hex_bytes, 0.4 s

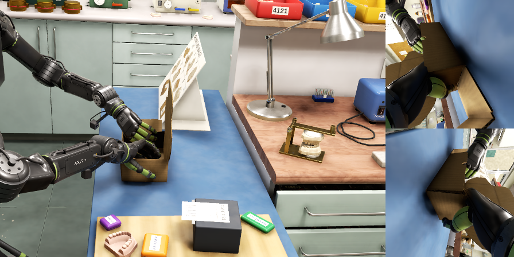R -66 742 1250, 74 66 13, -11 -7 99, 32, tips 16 25 123, 21 76 125, 4 70 125, -12 68 122, -27 70 109. L -87 753 1448, 81 57 12, -14 0 99, 0, tips 13 -40 123, 23 -53 125, 5 -52 124, -12 -53 121, -28 -51 109. Base. Camera 778, 3 43 90, 100 -8 0

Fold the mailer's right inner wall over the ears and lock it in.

7FC80E8188028077FFE6180185D7ED8027BC7FB7FE7DB8018007EB8007FF7D580073A7C97A57F68587F0FFF800800800800800800800800800800800800800800800800800800
